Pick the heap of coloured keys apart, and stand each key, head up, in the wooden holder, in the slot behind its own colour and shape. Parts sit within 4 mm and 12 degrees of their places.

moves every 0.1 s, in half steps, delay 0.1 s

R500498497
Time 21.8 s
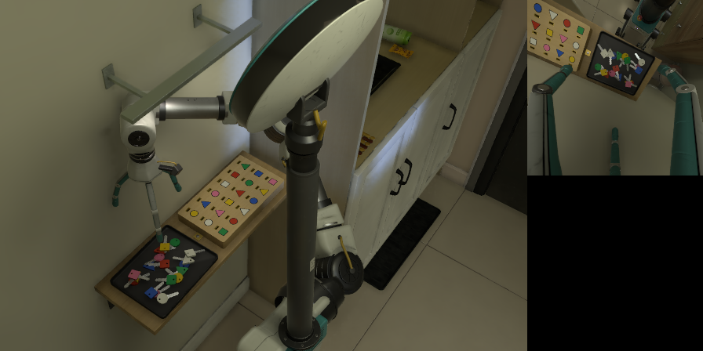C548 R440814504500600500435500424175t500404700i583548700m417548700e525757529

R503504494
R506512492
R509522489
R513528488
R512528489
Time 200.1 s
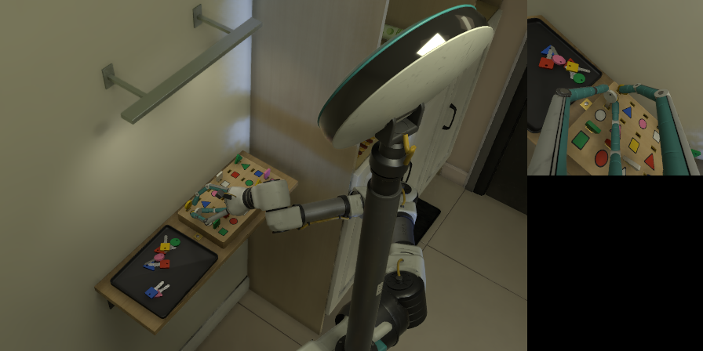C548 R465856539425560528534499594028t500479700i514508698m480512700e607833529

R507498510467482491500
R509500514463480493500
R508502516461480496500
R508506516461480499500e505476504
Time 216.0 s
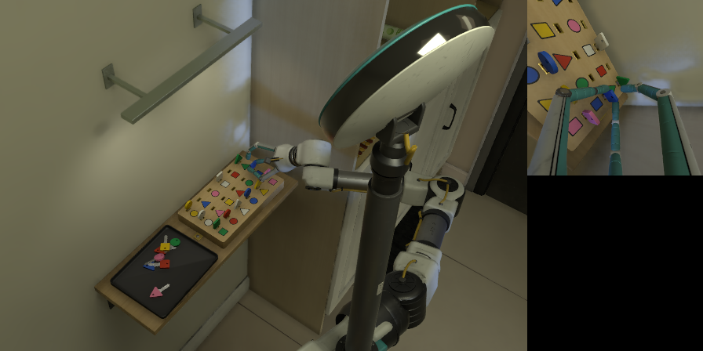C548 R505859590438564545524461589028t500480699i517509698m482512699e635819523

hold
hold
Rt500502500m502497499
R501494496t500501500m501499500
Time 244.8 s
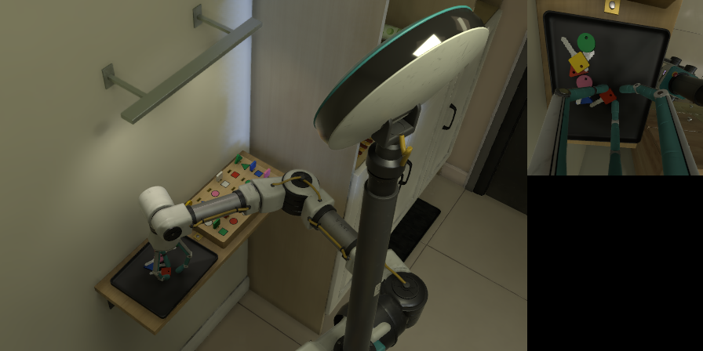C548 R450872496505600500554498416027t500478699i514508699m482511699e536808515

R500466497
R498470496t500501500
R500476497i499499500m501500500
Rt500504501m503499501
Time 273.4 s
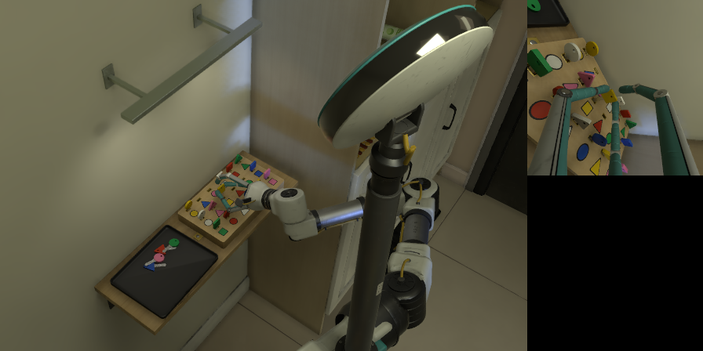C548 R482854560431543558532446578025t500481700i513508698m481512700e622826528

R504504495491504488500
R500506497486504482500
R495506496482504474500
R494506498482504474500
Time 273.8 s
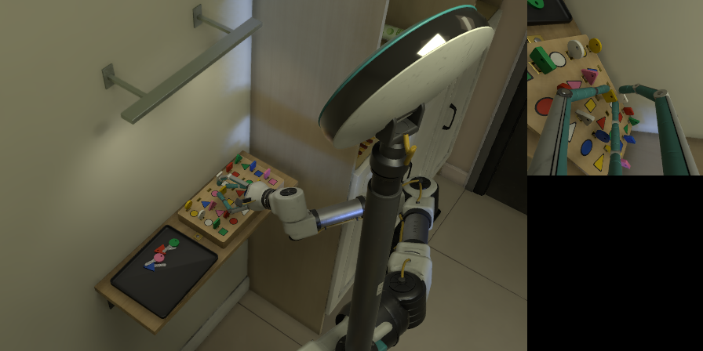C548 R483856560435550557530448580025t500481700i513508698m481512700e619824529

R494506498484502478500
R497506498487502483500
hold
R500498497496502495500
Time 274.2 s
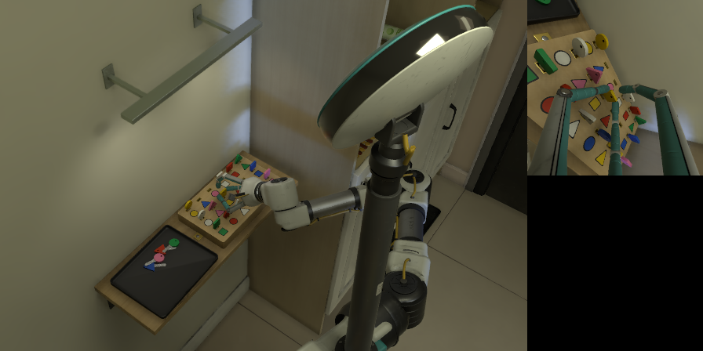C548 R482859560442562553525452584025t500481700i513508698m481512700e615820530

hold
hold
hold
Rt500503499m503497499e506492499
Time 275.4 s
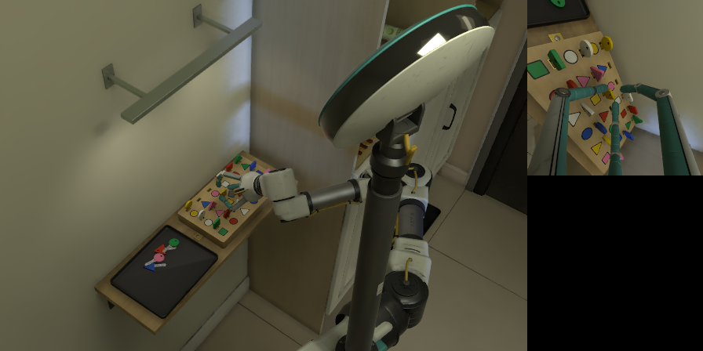C548 R483854556446569547512451586033t500477700i516510698m477514700e612813531

R405490410495428446500m499500500e370434509
R400504407492432454500m499500499e361446500
R397514410490434460500e360462492
R398522413486434465500e359478483
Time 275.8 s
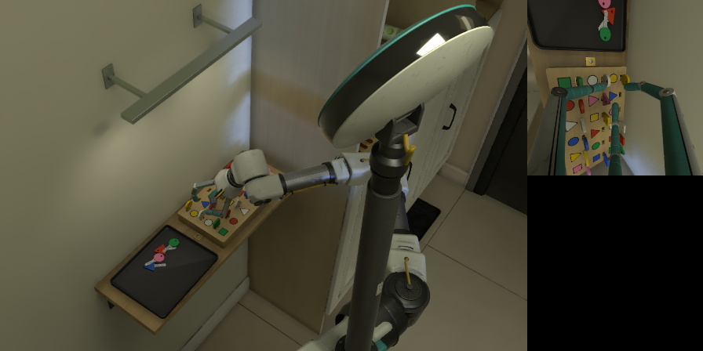C548 R469853541456586524462457582042t500472700i523513699m476514700e591802533

R400532417484430468500i501500500e357494475
R406544426480424470500
R416554439476422472500
R444550459481442481500
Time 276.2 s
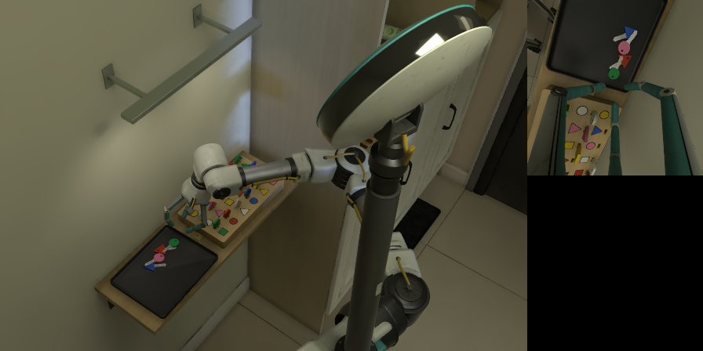C548 R453859526469595500425476562043t500472700i524514699m476514699e566799529

R471538476490468490500
R493520490497488498500
R501510496
hold
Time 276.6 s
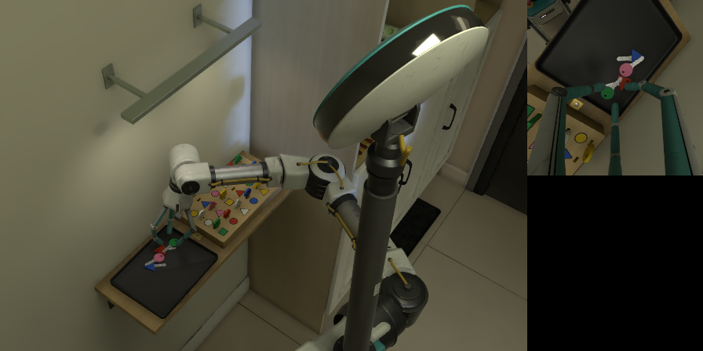C548 R446867520480597485410488542043t500472700i524514699m476514699e553803525

hold
hold
hold
R501498498
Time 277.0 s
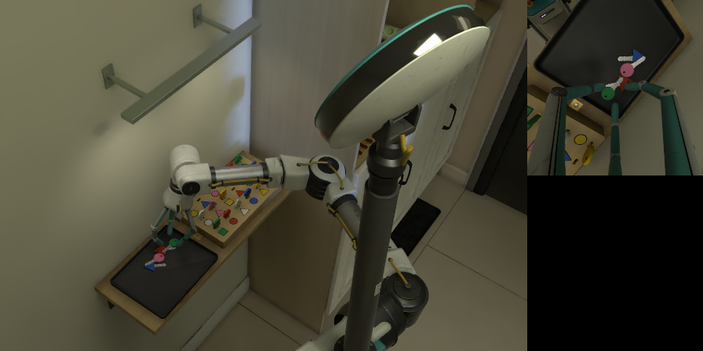C548 R446868520480597485410487542043t500472700i524514699m476514699e553804525

hold
hold
hold
R501504496
R501512496
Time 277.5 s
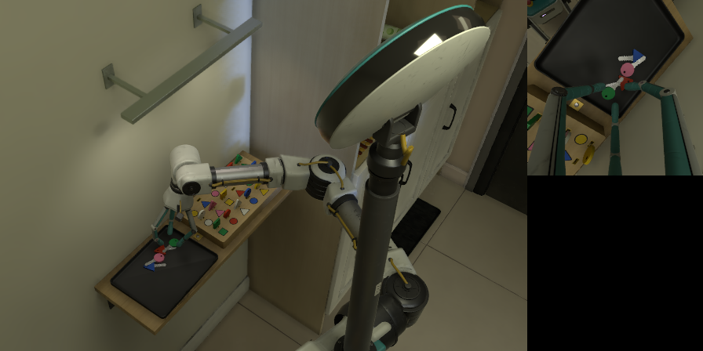C548 R446868520479597485410487542043t500472700i524514699m476514699e553804525

R501520496
R500522497
R500518497
R500510497t500503500i498499500m502499500
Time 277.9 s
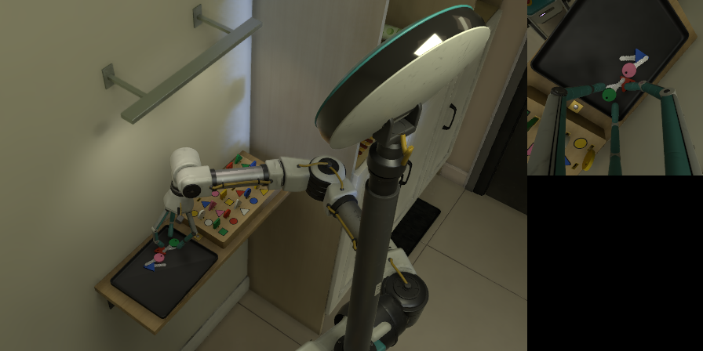C548 R446871520479597485410487542043t500472700i524514699m476514699e553806525

R502504497t500509500i493496500m507496500
Rt500511500i491495500m510494500
R501502498t500502500i497499500m502499500
Rm500498499
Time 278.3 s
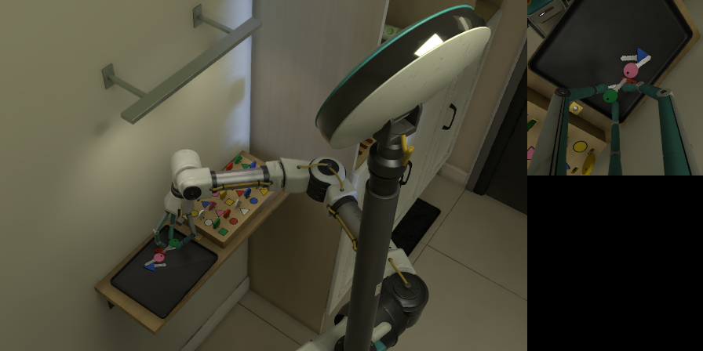C548 R447872520479597485410487542031t500479700i518510699m480513700e553806525

Rt500499499
R500500497
R500496497
R500492497
R500484497
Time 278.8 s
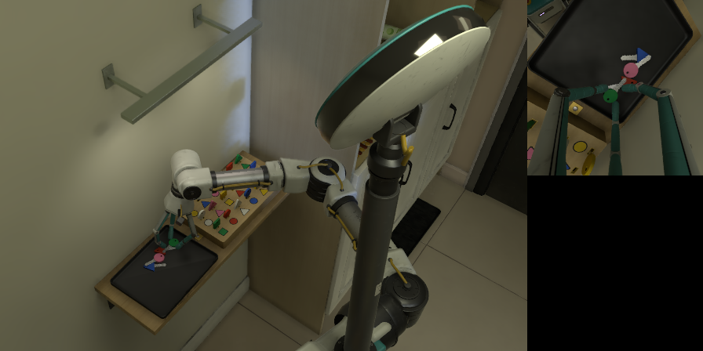C548 R447872520479597485410487542032t500478699i518511700m480513699e553806525

R500476497
R501468496t500502500i499499499m502499500
R501464496
R500468497i499499500e497480498
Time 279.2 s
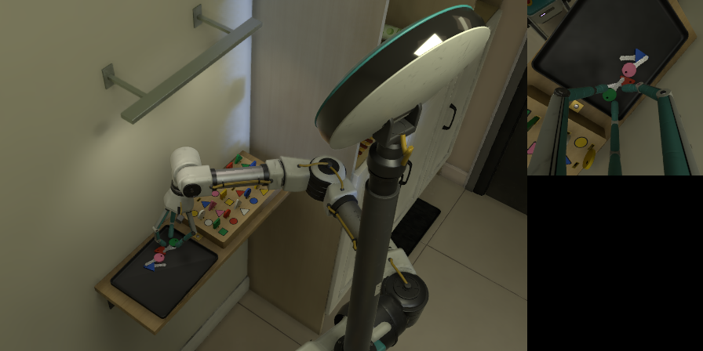C548 R447869520479597485410487542031t500478699i518511699m480511699e553805525

R500476497t500504501i497498501m503498501
hold
Rt500503500m504498500
hold
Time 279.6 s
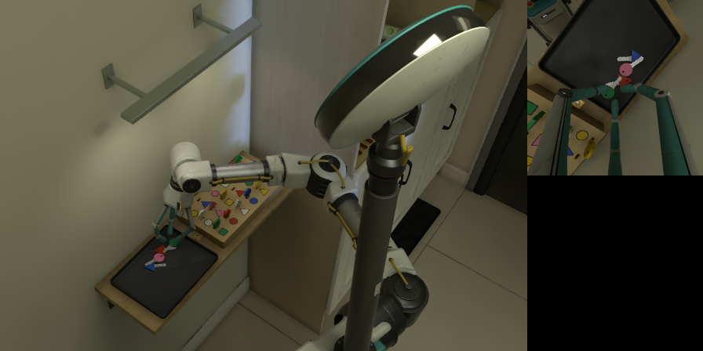C548 R447865520479597485410487542022t500483700i515508700m484509700e553802525

R500496497t500497500i503502500m498501500
R500488497t500491500i508505500m492505500
R500484497t500490500i509505500m491505500
R500484497
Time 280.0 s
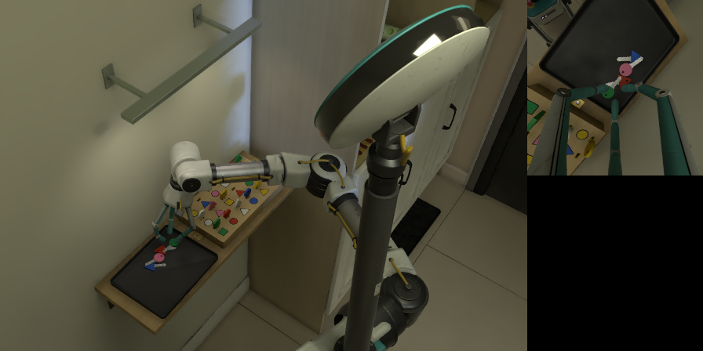C548 R447864520479597485410487542033t500477700i520512700m480511700e553801525

hold
hold
hold
hold
R508482493502498501500
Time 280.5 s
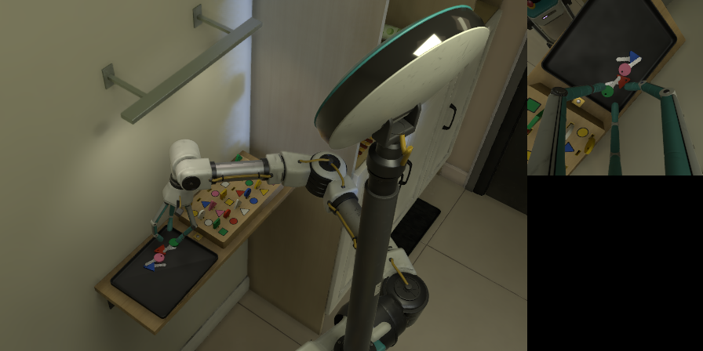C548 R446863520480597485410487542042t500472700i524514700m476514700e553801525

R513468489506490499500
R517460487522458494500
R515464486538420486500
R509478487547392477500e445462467
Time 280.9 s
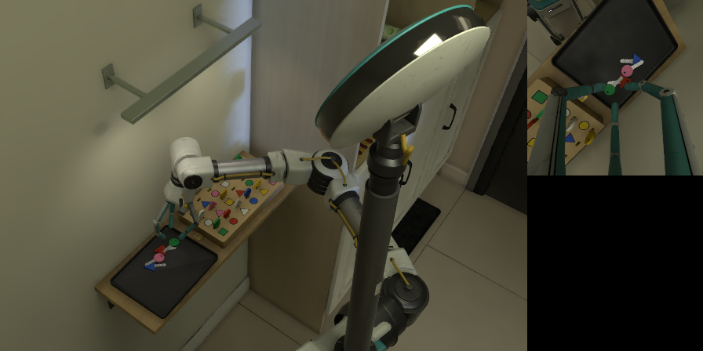C548 R449858519484598492403486521042t500472700i524514700m476514700e552797524

R506488492547380470500e437466461
R504502498543378462500e433472456
R502514501539376457500
R496528505532378449500
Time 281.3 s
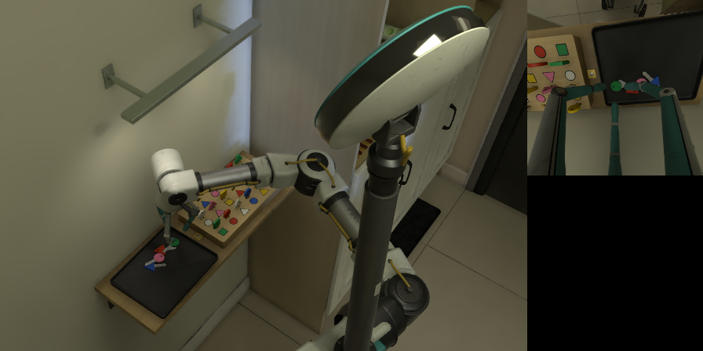C548 R451857520500599510409504460042t500472700i524514700m476514700e544793519

R492538507527384446500
R488544509518418459500e441514459
R486546509511454475500
R491534508
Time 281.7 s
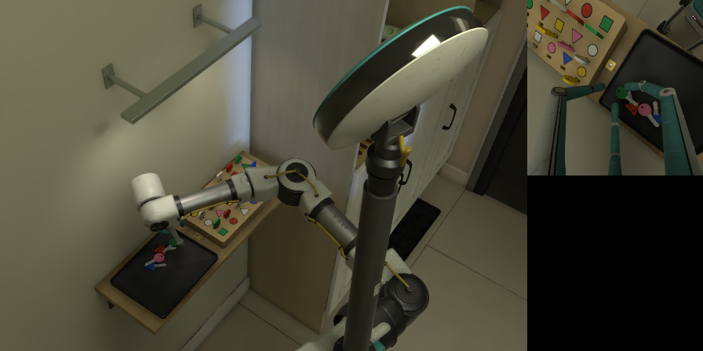C548 R451864523515594529452533419042t500472700i524514700m476514700e532793511

R495520504
R498508499
R500502497500500500500
hold
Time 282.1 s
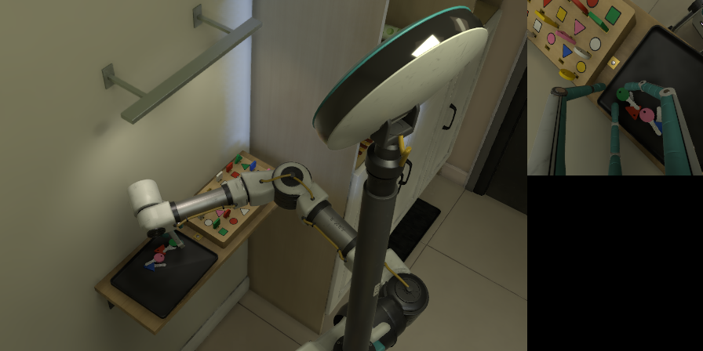C548 R450867524516594531456535417042t500472700i524514700m476514700e530795509

hold
hold
R501496496500480500500
R501496496500460500500
R501502496500454500500
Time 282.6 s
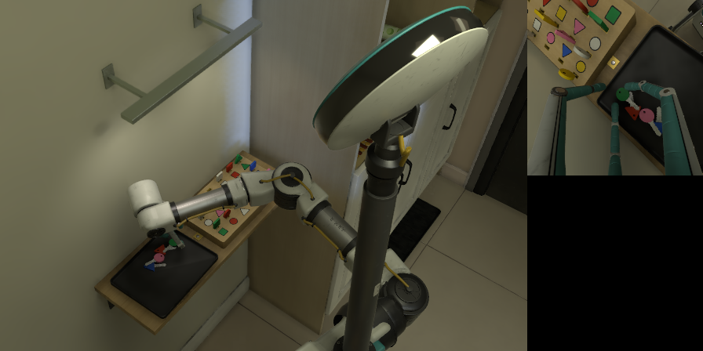C548 R450868524515594532461535415042t500472700i524514700m476514700e532795511

R501514496500460500500
R500522497500474500500
R500522497
R500516497
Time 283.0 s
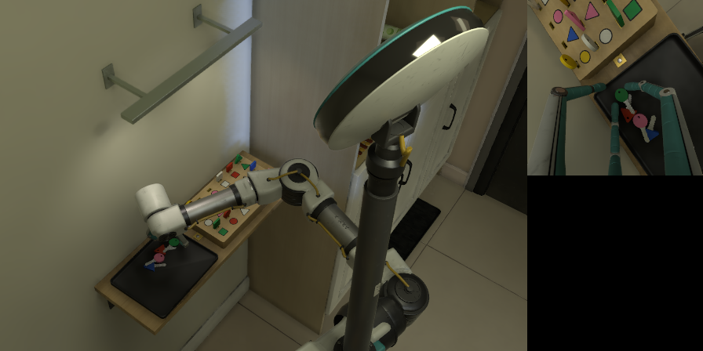C548 R449870524508594534479535409042t500472700i524514700m476514700e535796513

R500508497t500503500i497498500m503499500
R499504494t500509500i492496500m507496500
Rt500502499i497499499m502499499
Rt500502499i497499499m503499499
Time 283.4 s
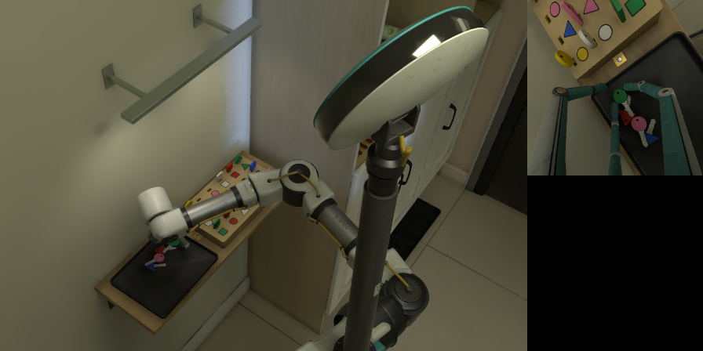C548 R449872524507594534481535408035t500476700i521512700m479512699e535797514

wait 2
R500498497
R500496497
R500492497
R500484497
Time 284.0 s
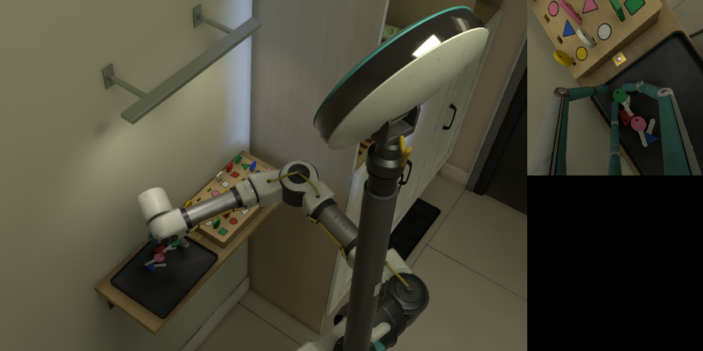C548 R449872524507594534481535408032t500478699i520511699m480511699e535797514

R500474497
R500468497
R500464497
R500468497e501480496
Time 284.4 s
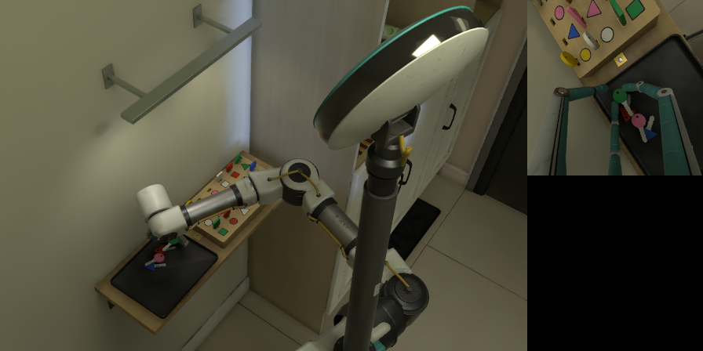C548 R449868524507594534481535408032t500478699i520511699m480511699e535796513

R500476497m502499500
R501484496
hold
hold
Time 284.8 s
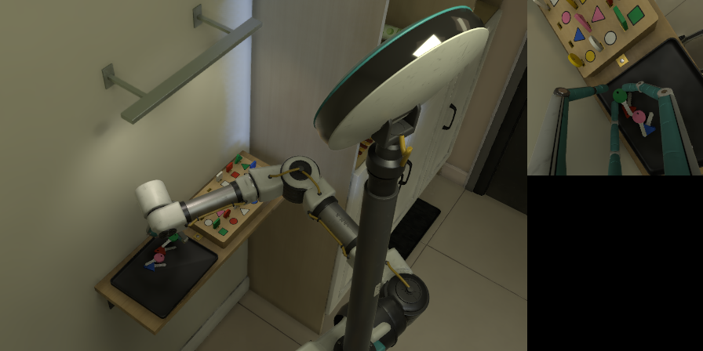C548 R449865523507594534481535408032t500478699i520511699m480511699e535793513

hold
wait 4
R504494498496516505500
R511490498492534511500
R521480498487566521500
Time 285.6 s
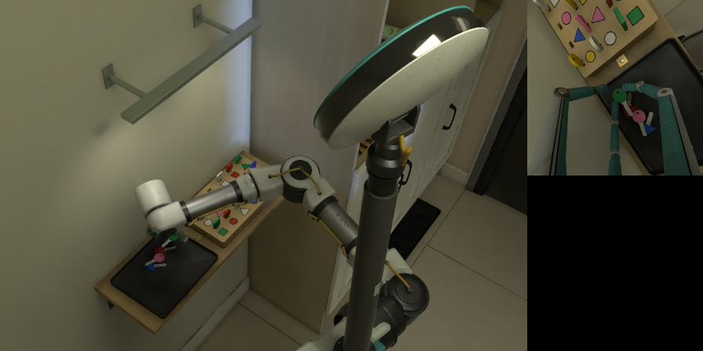C548 R449864523507594533479534408032t500478699i520511699m480511699e535793513

R534474498482592524500
R546468494478612526500e543496529
R555466493476620522500e554492532
R563462492477624518500e562486533
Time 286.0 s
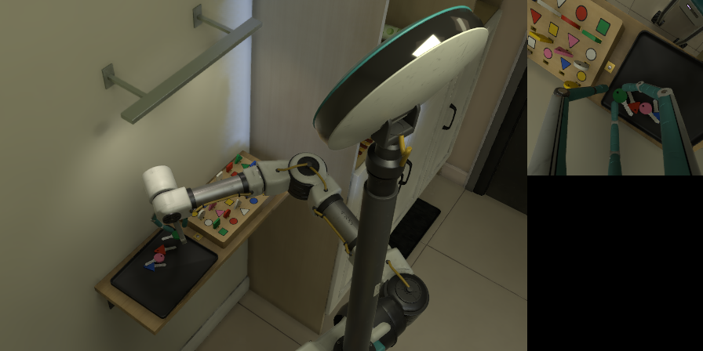C548 R454861523507597521436521426032t500478699i520511699m480511699e541793517

R567462490476626512500e565488533
R569466491476628505500e565490530
R572470490476628499500e568494530
R570476492476628492500e565494526
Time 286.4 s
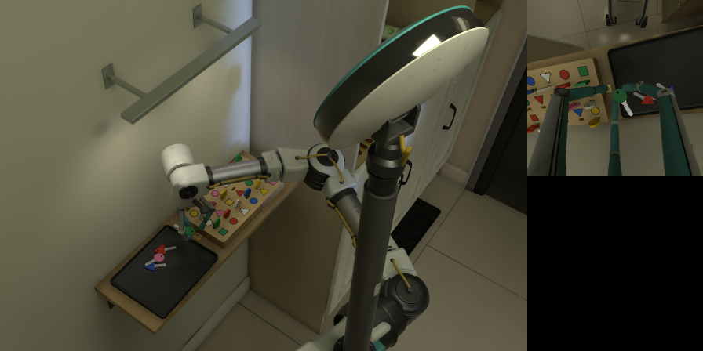C548 R465855520507600502401507487032t500478699i520511699m480511699e552790523

R568480492477628488500e567496524
R562488493477628481500e560496519
R559498494476626475500e557496517
R550512497476624468500
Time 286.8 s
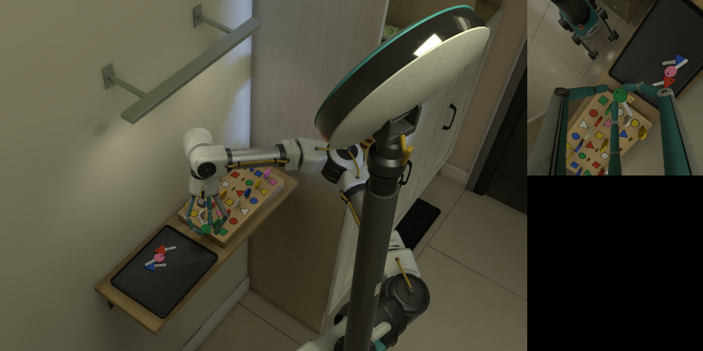C548 R478852518506598480425518563032t500478699i520511699m480511699e566789527

R543526499478618466500
R529548501483588473500
R518568503489554482500
R509564502494524491500
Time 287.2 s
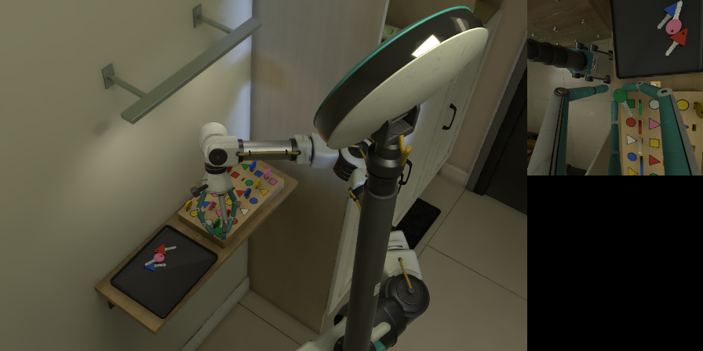C548 R484856517506594466475535590032t500478699i520511699m480511699e571790529

R503544500
R501520498e502508501
R501508496503500500500e498498499
R500502493513500502500
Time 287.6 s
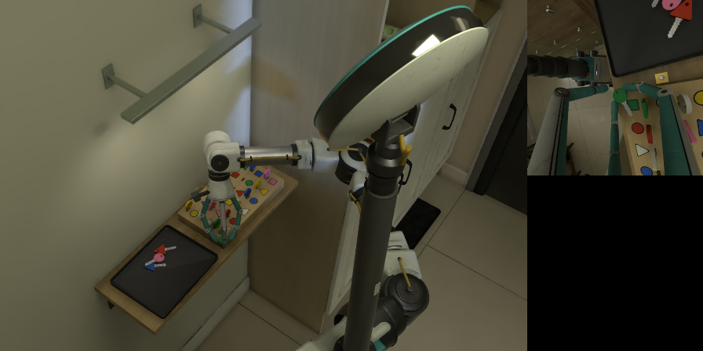C548 R485865518506592462486538591032t500478699i520511699m480511699e572794530

R501502488529500504500
R503500485542500506500
R503500482551500508500
R501500481553500509500
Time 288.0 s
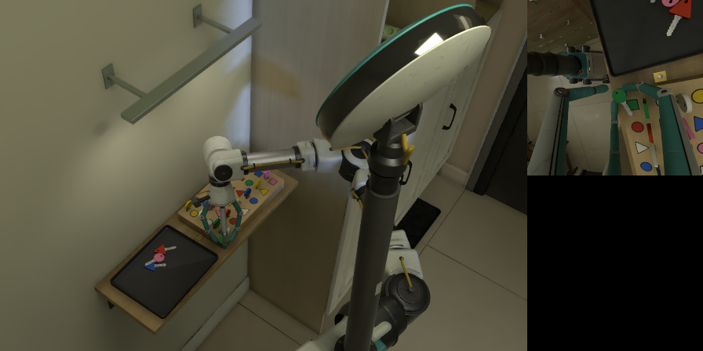C548 R486866518504597475486525596032t500478699i520511699m480510699e574791530

R501502481556500509500
R501504481556500509500
R501504481556500509500e487466488
R500506483548500508500
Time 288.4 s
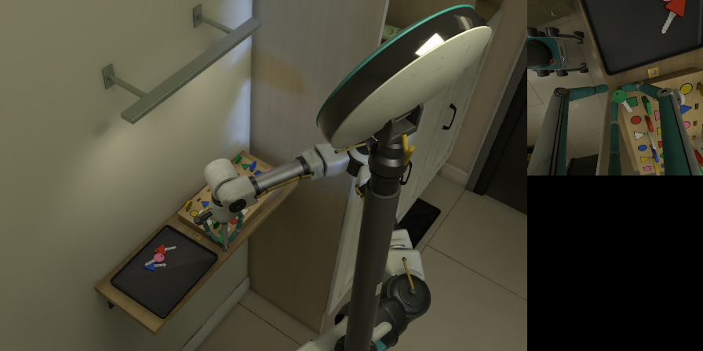C548 R486867517499599511485489598032t500478699i520511699m480510699e575783528

R501504486542500506500
R500502490526500505500
hold
R500498497504500501500
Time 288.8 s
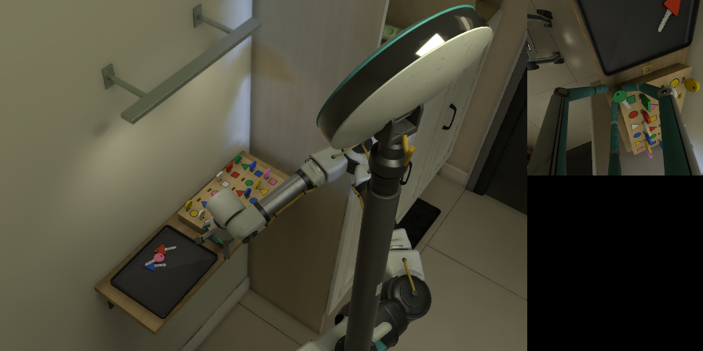C548 R486867517495595532486468594032t500478699i520511699m480510699e572781527

hold
hold
hold
hold
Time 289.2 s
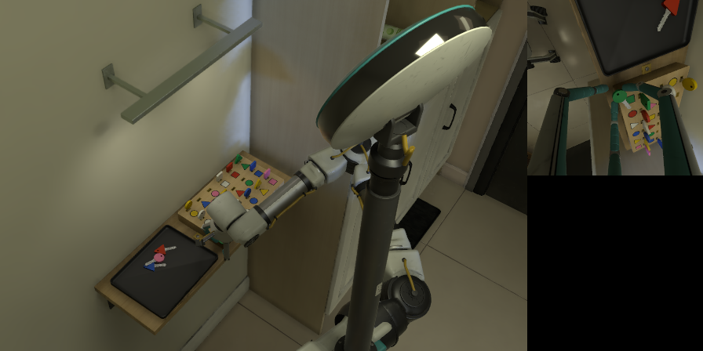C548 R486867517495594534486466593032t500478699i520511699m480510699e572780527

R500494497
R501486498500496500500
R503462510504484498500
R506440522508464493500
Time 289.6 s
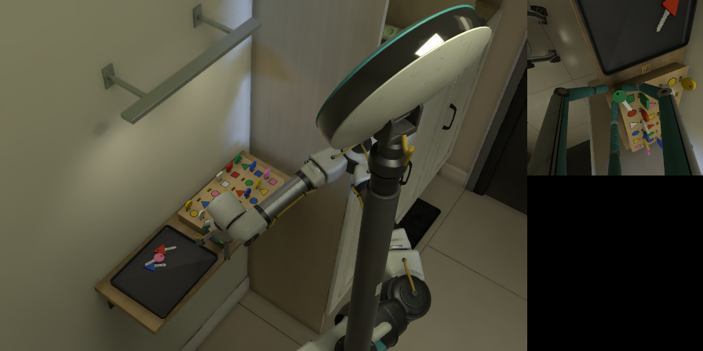C548 R486866517495594534485466593032t500478699i520511699m480510699e572780527

R508434536513430485500e552476501
R511442545520402480500e565484503
R513454557527384473500e575492506
R514462565531376471500e582500506
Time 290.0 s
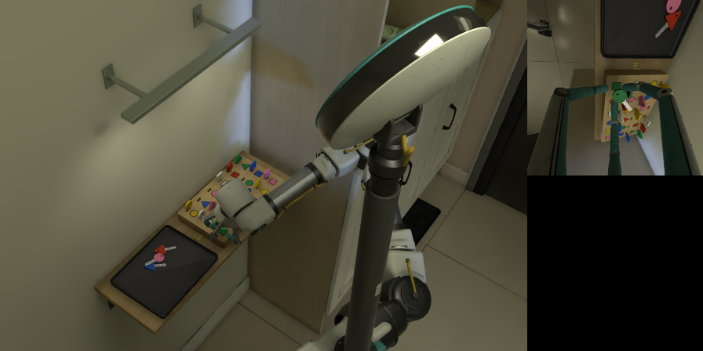C548 R487856524487592537446462575032t500478699i520511699m480510699e580777527

R514468572536374467500e585504505
R518472577540376465500
R516476583546378464500
R518482587550380462500
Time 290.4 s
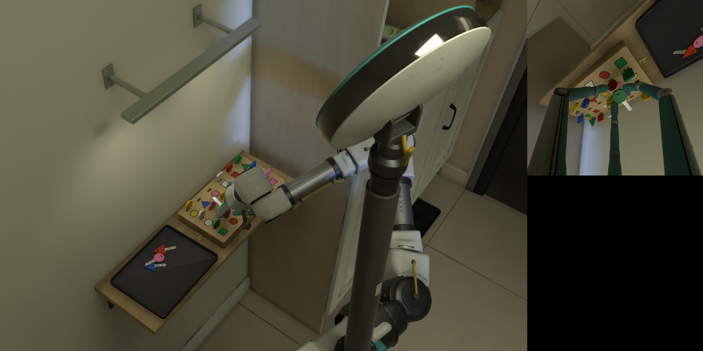C548 R488851537475587543406467511032t500478699i520511699m480510699e593777527

R518486590554384460500e578520498
R517488592560386459500e578518495
R517492592564388457500e572518493
R517494589566390457500e568522492
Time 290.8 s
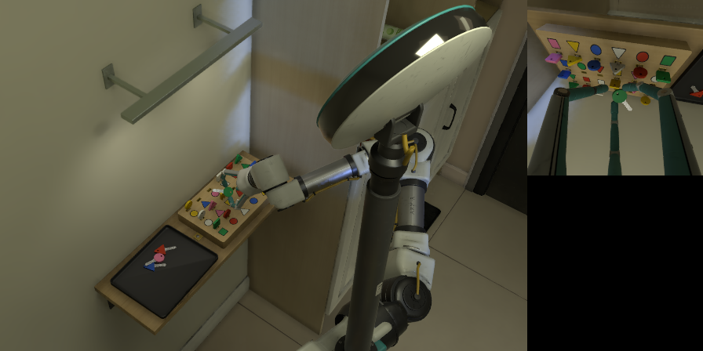C548 R490848553462580547419496442032t500478699i520511699m480510699e607780527

R516500586570392455500e562528493
R516500583573396454500e562542496
R516504576577400452500e556554499
R515506571580402452500e556560499
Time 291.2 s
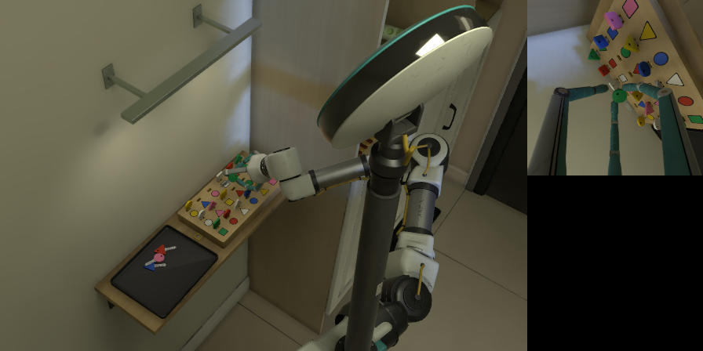C548 R492848569451571551471542414032t500478699i520511699m480510699e617784526

R512510561584406453500e550556497
R511510553587408452500e546552494
R510514540591414450500e541554495
R508516530589420453500e535548493
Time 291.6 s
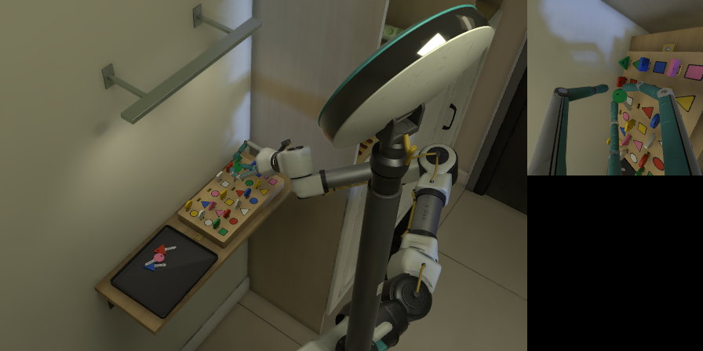C548 R494850581440560553536580452032t500478699i520511699m480510699e627794526

R506518519570440462500e525534493
R502518507548460475500
R500516500
R498512499511492495500
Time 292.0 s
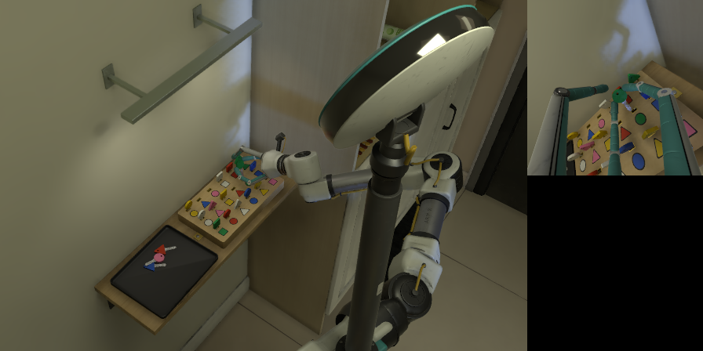C548 R494852583435553554558581491032t500478699i520511699m480510699e629798525

R500504497
R501500496
hold
R500498497
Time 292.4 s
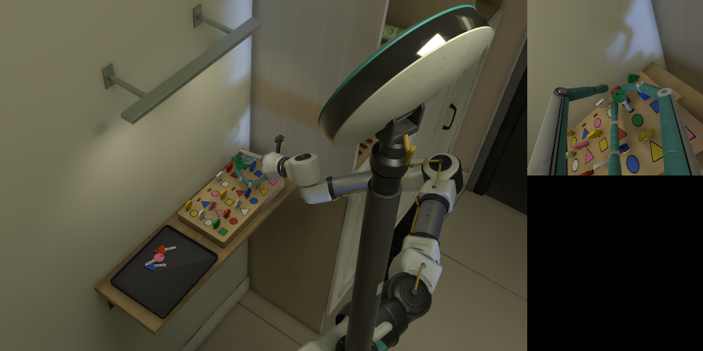C548 R494854584434552554559580494032t500478699i520511699m480510699e630800525

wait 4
R500502497499500502500m503500499
R500506497t500501500i497499499
R501510498
R500508497500500503500
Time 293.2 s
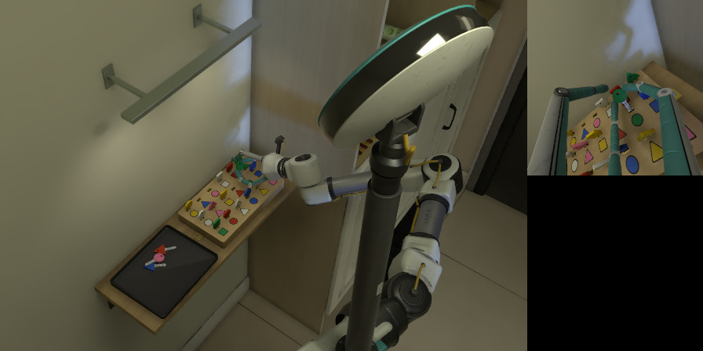C548 R494855584434552554559581494031t500479699i520511699m480511699e630800525

R501504496500502500500i497499500
R502500494501504498500
R504496491499510494500
R508494486499514492500
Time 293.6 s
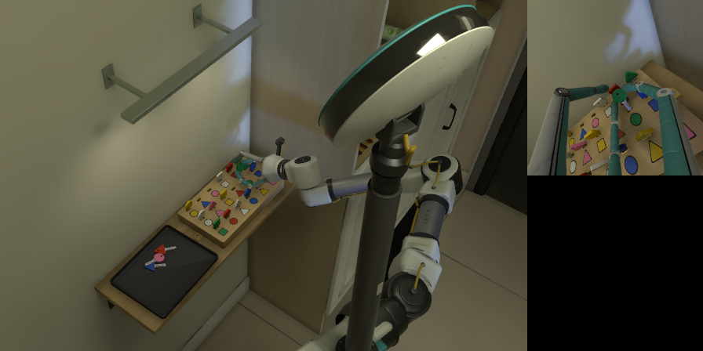C548 R495856584435552555559581493031t500479699i520510699m480511699e630801525

R507494483499518484500e477486508
R504494481498520476500e461484513
R499496482497520470500
R493500482496520465500
